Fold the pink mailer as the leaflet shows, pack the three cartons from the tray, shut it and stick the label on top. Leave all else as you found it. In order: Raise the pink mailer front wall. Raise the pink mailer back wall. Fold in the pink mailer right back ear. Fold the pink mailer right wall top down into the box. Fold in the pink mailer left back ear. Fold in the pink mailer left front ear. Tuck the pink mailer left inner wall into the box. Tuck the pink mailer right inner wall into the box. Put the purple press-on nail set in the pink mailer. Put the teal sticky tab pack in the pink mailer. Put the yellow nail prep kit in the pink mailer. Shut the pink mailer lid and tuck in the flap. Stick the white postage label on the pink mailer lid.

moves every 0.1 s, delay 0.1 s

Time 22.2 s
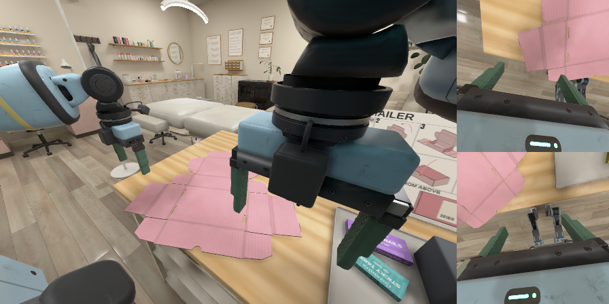C530 R514539281500600501584500445110e578504243 L429559343500600500584500446110e370520296 E533529

hold
E490502
E466508
E433516
E401524
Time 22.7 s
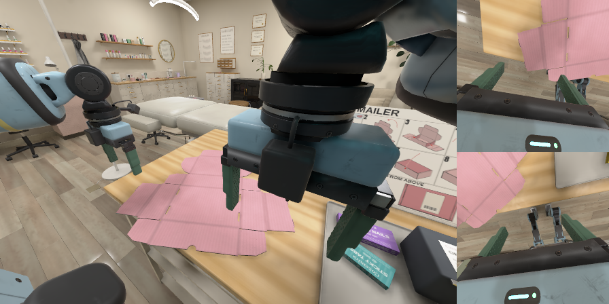C531 R510538282500600501588500452110e577504250 L420559338500600500588500452110e365519287 E529530

E380529
E374530
E385527
E412520
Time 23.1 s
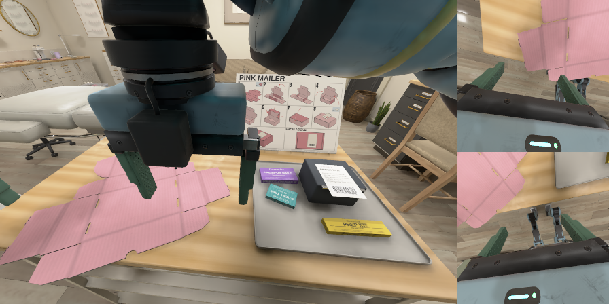C538 R483536284500600501600500500110e557501287 L378556289500600500600500500110e354517217 E500537

E447512
hold
hold
hold
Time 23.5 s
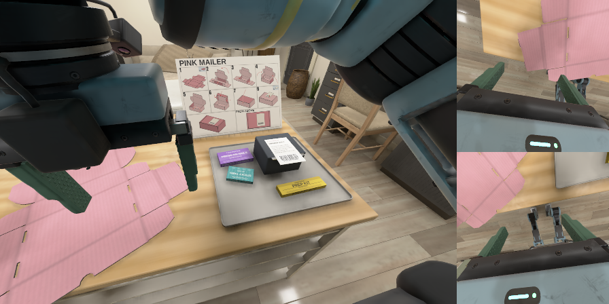C541 R471535280499600501597500524110e542500301 L367555259500600500597500524110e361516184 E486540

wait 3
R500499500 L500499500
R500494500e497503503 L500494500e500495499
R500486499e494503504 L500487499e501486499
R500479499e493498503 L500479500e502478498
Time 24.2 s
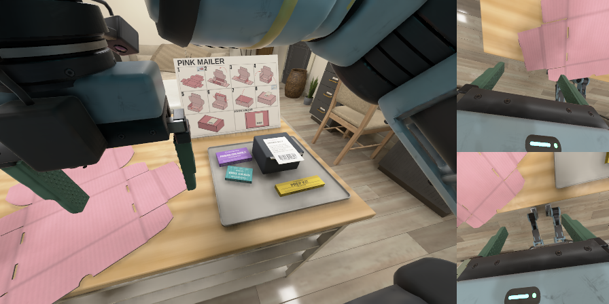C541 R471535280500600501597500524110e541502302 L367555259500600500597500524110e361516184 E486541

R500475500501500500500e493493501 L500474500501500500500e503473498
R500474500e494490499 L500474500e503472498
R500477500e496489499 L500477500e502475499
R500479501e497488499 L500479500e502476500
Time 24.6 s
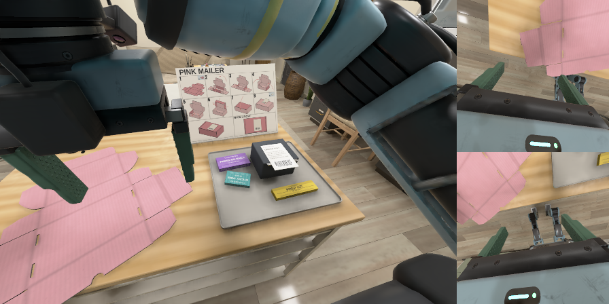C541 R470533282499600502597500524110e538508304 L366553261500600501597500525110e362514185 E486541

R500481501e497488499 L500481500e502477500
R500482500e496490499 L500481500e501478500
R500485500499500500500e497493500 L500485500e500479500
R499493501e497499502 L500493501499500500500e500486501
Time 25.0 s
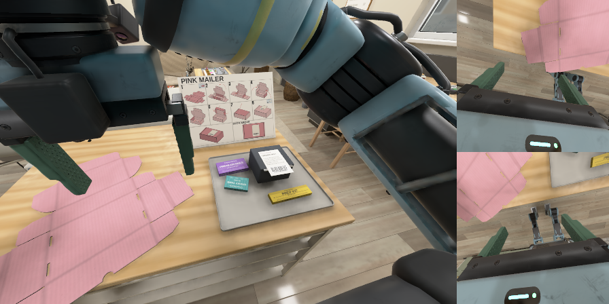C541 R470533284500600502597500524110e536510306 L366553263500600500597500524110e362511187 E486541

Re497503501
hold
hold
hold
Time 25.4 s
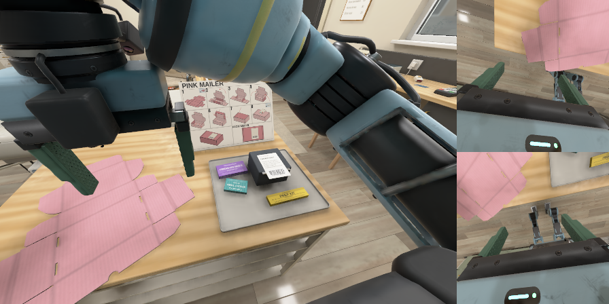C541 R469536285500600501597500524110e534516307 L366556265500600499597500524110e362513189 E486541

hold
B500501500
B499505500
B497509500
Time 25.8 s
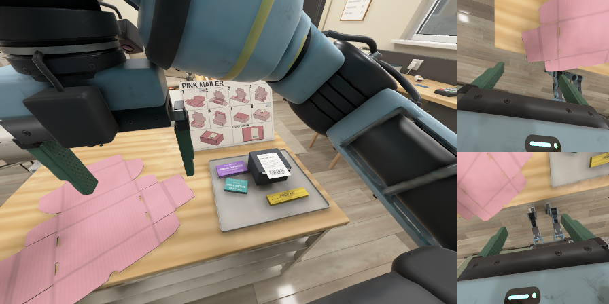C541 R469535285500600501597500524110e534516307 L366555265500600499597500524110e362513189 E486541

L498500499 B496513499
B495517499
B494521499
B493525499
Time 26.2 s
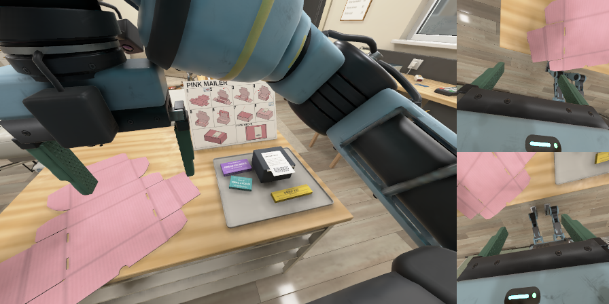C541 R469535285499600501597500524110e535516308 L366555265500600499597500524110e363513189 E486541

B492528499
B492530499
B491532499
B490534499
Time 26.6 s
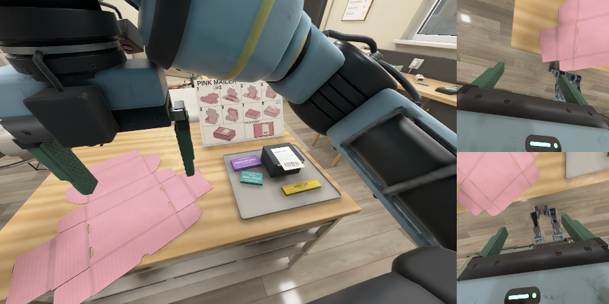C541 R469535285500600501597500524110e536516308 L366555265500600500597500524110e363513190 E486541

B490537499
B490538499
B489538499
B489538499
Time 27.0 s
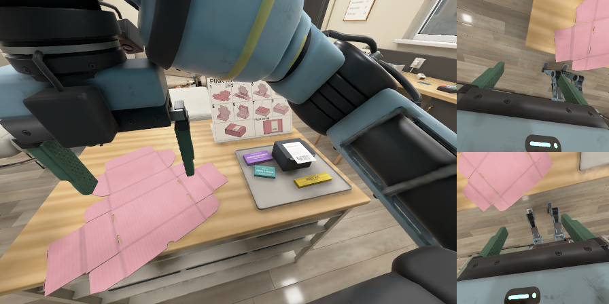C541 R469535285500600501597500524110e536516309 L366555265500600499597500524110e364513190 E486541

B490538499
B490537498
B490535498
B490533499
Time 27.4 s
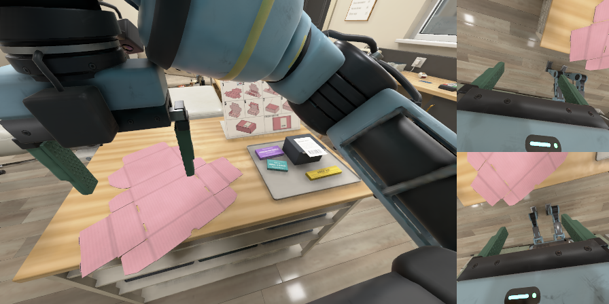C541 R469535285500600501597500524110e536516308 L366555265500600499597500524110e364513190 E486541

B491531499
B492529499
B493526499
B494522499
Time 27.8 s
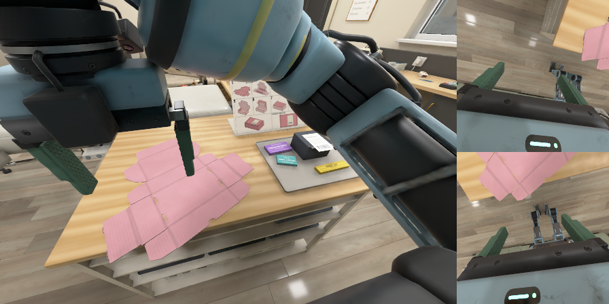C541 R469535285500600501597500524110e536516308 L366555265500600500597500524110e363513190 E486541

B495518499
B496514500
B497511500
B498507500
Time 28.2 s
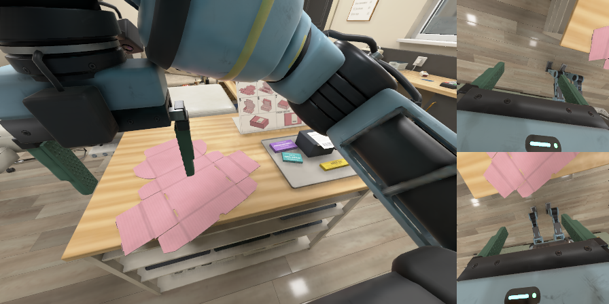C541 R469535285500600501597500524110e535516308 L366555265500600500597500524110e362513189 E486541

hold
hold
R500501503500500501460 L500501502500500502460
R492505512498501504460e508498502 L493512507502503509460
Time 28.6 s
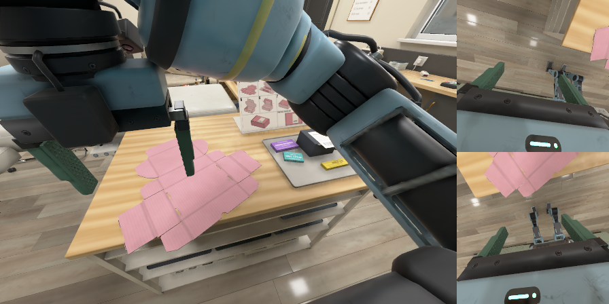C541 R469535285499600501597500524109e534516307 L365555265500600500597500524110e362513189 E486541

R483510523497501509460e514494503 L484524514504507517460
R475516540497502514460e521495505 L477531525508514526460
R472520555498502517460e519507508 L473529535512522533460
R474522563501502518460e515519510 L478519541515531533460
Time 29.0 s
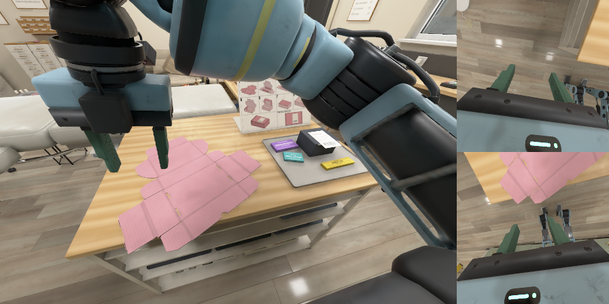C541 R461540299484599498596516522051e540514309 L358566273470595511595528511063e361513191 E486541

R478524565505501517460e511530511 L486507544515537531460
R484524568509500515470 L497495546515540530460e494524492
R490524569512500513500 L508487545514542530473e497518491
R496523570515499510500 L518480541513543531500
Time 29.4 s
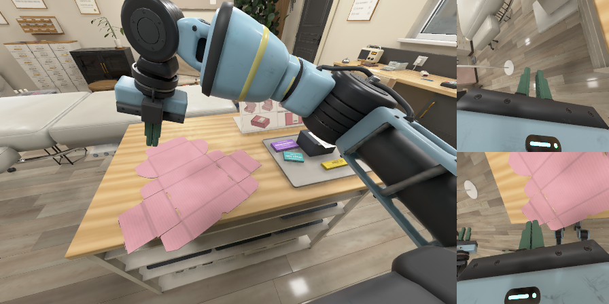C541 R453550328462592506590536524000e545525313 L353568292450568553568569475006e359521190 E486541

R501524570517498508500 L525478536511542531500
R506522570520497506500 L531476530510541532500
R512522571523497503500e510515504 L536477524510540535500
R517519571526495500500e513512502 L539480517509538537500
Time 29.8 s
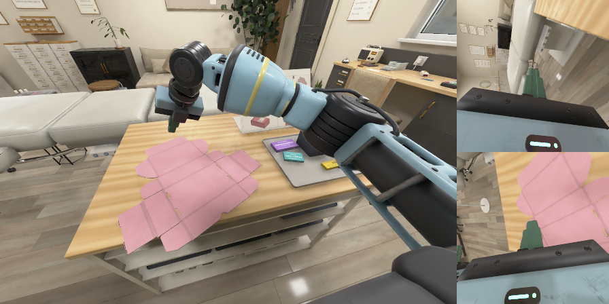C541 R455559358453584528585536537000e549533315 L364558306469537588508593464000e359523186 E486541

R521517570528493497500e511511502 L540483512509536538500
R527515570531492493500e512510502 L540488508510534540500
R531512568533491488500 L539494505510531541500
R535505567537488483500 L538498502510529543500
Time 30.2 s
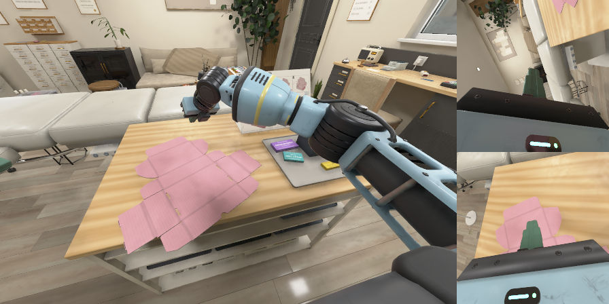C541 R465566388454569555582509557000e554538316 L381552311504516599441580490000e359526184 E486541

R537500562540486478500 L535504500510527543500
R537496556541485474500 L532510500511526544500
R534491548540484470500e508500501 L529515502511525545500
R528488538538484468500e507497500 L525520504511523545500
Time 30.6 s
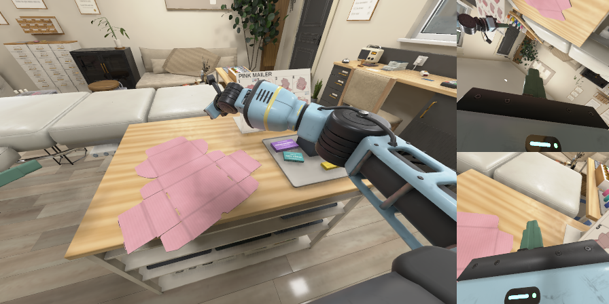C541 R481565413460545580561448560000e558541316 L396554311534513593408525530000e358535186 E486541

R524485530537485467500 L521524505511521544500
R519486522535485465500 L518526508511521545500
R513485516534484464500 L515527510511521546500
R509485510534484463500 L512530514510522547500
